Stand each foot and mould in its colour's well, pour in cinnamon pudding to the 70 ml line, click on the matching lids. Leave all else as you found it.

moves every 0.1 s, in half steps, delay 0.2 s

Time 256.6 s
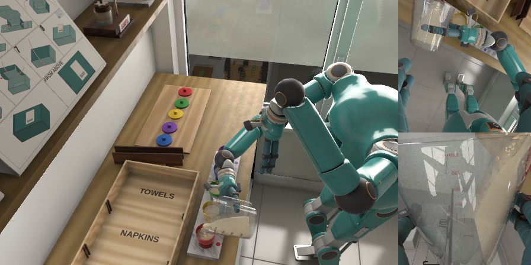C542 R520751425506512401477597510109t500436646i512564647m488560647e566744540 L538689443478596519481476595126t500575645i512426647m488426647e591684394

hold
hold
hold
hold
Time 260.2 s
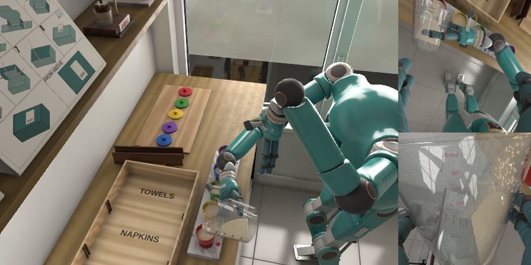C542 R520754426503513401460591511109t500436646i512564647m488560647e566746542 L538689443478596519481476595126t500575645i512426647m488426647e591684394

R501454564501498530500
R503456578501496534500
R506462584501496537500e486490596
R505472590501496537500e494492598
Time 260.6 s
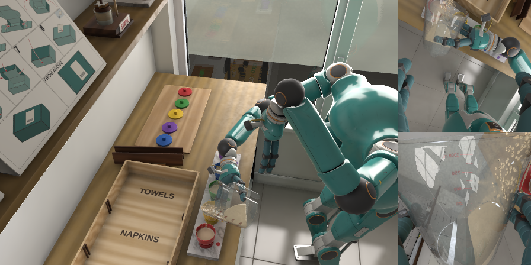C542 R521744442501515401438578511109t500436646i512564647m488560647e562745559 L538689443478596519481476595126t500575645i512426647m488426647e591684393

R506480593501494537500
R505488595501494537500
R505496595500496536500
R505498595499496538500
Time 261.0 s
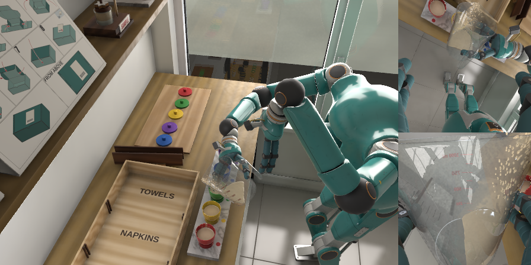C542 R522741460500517401421560510109t500436646i512564647m488560647e562745580 L538688443477596519481476595126t500575645i512426647m488426647e591684394

R505498595500494538500
R503500594500494536500
R503500594500496536500e536516566
R505500595500496536500e539514565
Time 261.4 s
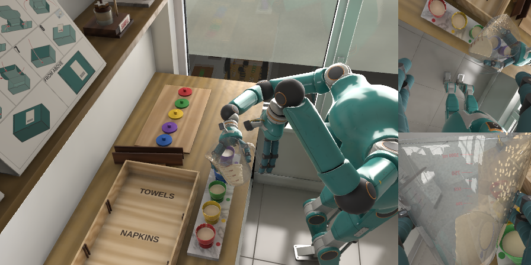C542 R523741484498516401405531507109t500436646i512564647m488560647e569750596 L538689443478596519481476595126t500575645i512426647m488426647e591684394

R507498596500494536500e542516558
R504500601500494531500e546518555
R504498606498494526500e547514553
R505500608498494517500e546508551
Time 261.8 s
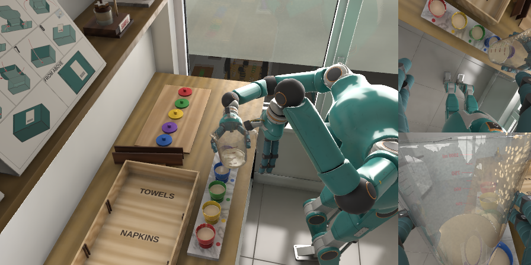C542 R524741503497515401400508505109t500436646i512564647m488560647e579753610 L538688443477596519481476595126t500575645i512426647m488426647e591684393

R505500608498494508500e543500547
R505500608499496502500
R503500607501496498500
R503498607501494498500
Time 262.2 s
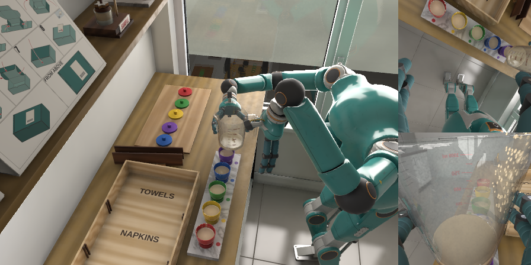C542 R526741530499514401400499501109t500436646i512564647m488560647e589754621 L538689443478596519481476595126t500575645i512426647m488426647e591684393

R503500607
R503510607499496497500
R504520606499494497500
R504544592500494500500e516498513
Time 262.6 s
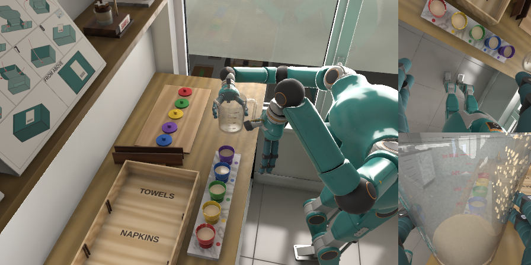C542 R526742551502514401400499498109t500436646i512564647m488560647e596752628 L538689443478596519481476595126t500575645i512426647m488426647e591684393

R502568575501496498500e511506505
R500586552499496497500e505522494
R501594528e499530484
R502586510501498498500
